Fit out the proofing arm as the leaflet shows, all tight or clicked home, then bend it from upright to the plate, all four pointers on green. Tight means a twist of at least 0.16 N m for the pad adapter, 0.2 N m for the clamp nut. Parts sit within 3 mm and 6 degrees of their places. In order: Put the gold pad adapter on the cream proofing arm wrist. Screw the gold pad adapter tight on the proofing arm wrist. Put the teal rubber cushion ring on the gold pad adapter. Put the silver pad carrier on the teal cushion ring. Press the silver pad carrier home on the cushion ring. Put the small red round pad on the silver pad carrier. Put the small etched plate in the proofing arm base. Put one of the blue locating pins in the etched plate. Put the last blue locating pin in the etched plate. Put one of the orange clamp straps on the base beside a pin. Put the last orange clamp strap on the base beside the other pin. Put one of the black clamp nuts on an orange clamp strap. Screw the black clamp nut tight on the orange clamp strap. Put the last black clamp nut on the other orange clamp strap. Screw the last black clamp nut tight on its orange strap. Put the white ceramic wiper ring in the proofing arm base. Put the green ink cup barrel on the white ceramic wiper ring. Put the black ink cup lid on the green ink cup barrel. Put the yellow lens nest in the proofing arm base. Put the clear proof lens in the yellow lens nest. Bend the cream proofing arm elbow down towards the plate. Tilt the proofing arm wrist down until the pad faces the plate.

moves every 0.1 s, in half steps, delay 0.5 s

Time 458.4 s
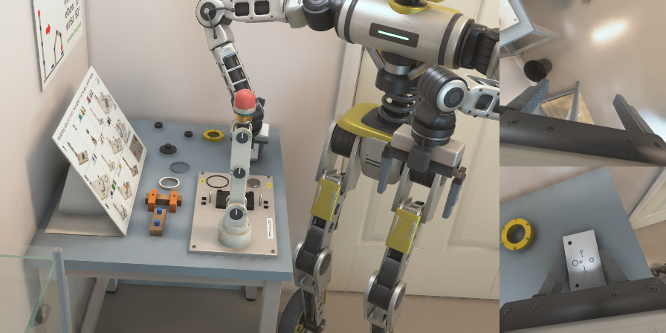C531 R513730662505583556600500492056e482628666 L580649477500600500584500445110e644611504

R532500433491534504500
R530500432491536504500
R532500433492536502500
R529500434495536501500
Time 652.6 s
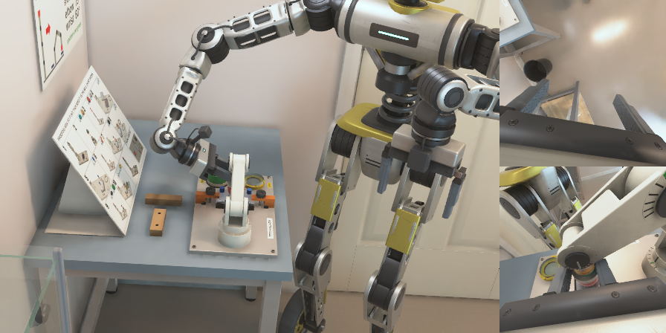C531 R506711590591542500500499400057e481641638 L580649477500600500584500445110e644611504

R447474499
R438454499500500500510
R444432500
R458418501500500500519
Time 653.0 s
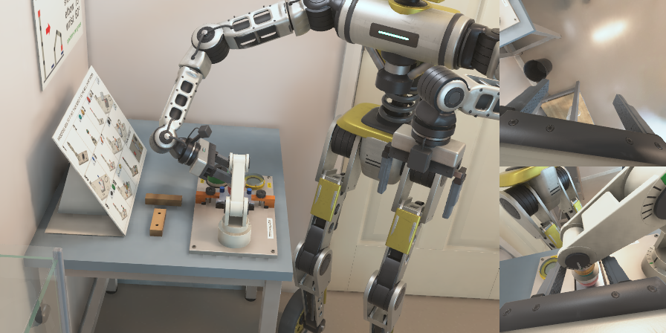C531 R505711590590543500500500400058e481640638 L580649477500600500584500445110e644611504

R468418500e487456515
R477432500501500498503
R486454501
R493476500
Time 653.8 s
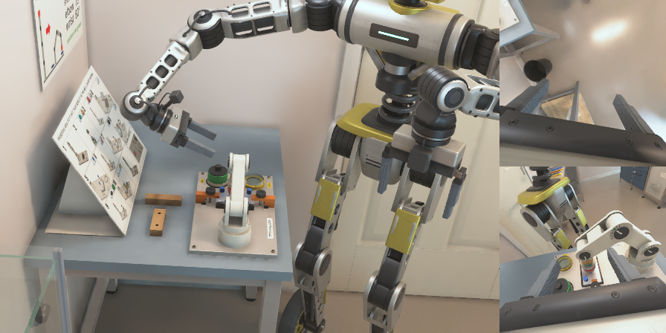C531 R487688590590543500500500400080e477630639 L580649477500600500584500445110e644611504

hold
hold
hold
hold
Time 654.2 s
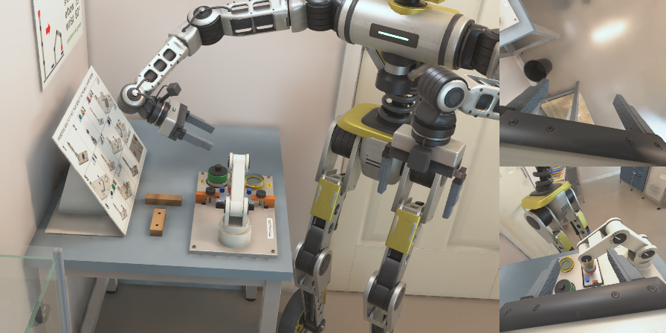C531 R487684590591542500500500400080e477629640 L580649477500600500584500445110e644611504

hold
hold
hold
hold
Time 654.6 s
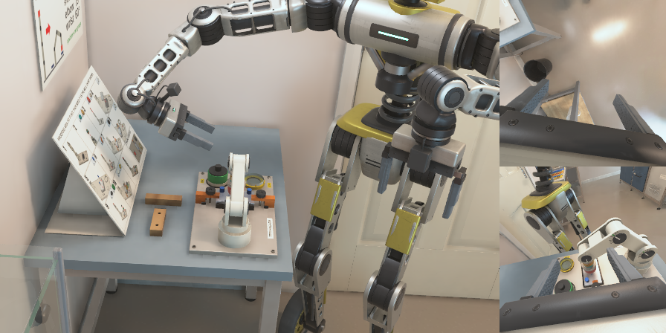C531 R487685590591542500500500400080e477629640 L580649477500600500584500445110e644611504

hold
hold
hold
hold
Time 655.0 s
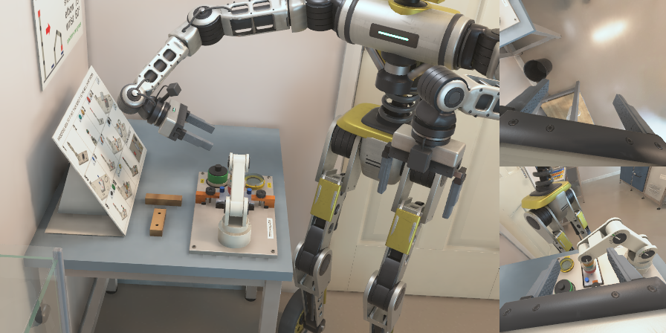C531 R487685590591542500500500400080e477629640 L580649477500600500584500445110e644611504

done
